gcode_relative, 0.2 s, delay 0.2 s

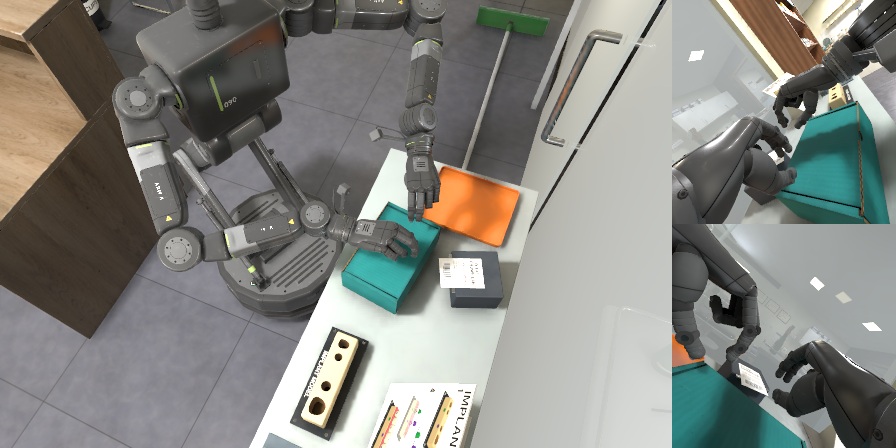R 597 45 142, 66 34 -67, 58 34 74, 15, tips 15 32 124, 24 62 125, 6 63 125, -10 40 65, -21 40 58. L 534 132 135, 37 -33 -87, -65 58 -50, 22, tips 15 -28 124, 24 -65 125, 7 -65 125, -10 -41 66, -22 -40 59. Base. Camera 900 -376 1135, -41 30 -86, 67 74 -5

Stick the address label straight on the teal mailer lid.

T1 G91 G1 X23.2 Y6.4 Z-20.0 A-1.4 B3.0 C5.4 S20.1
T1 M100 (little) 0.0 -1.0 0.4
T2 G91 G1 X0.0 Y0.0 Z0.0 A0.0 B0.0 C0.0 S21.7
